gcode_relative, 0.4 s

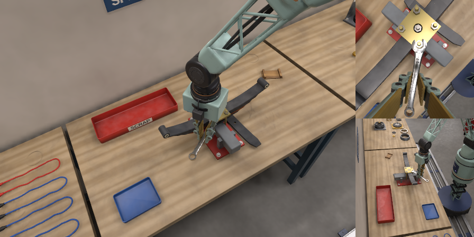R 669 263 166, 2 2 -100, -84 -54 -3, 17. Base. Camera 224 538 960, 57 -23 -79, -48 -87 -9

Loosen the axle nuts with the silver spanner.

G91 G1 X-12.8 Y-11.1 Z0.1 A0.1 B0.0 C10.2 S0.3
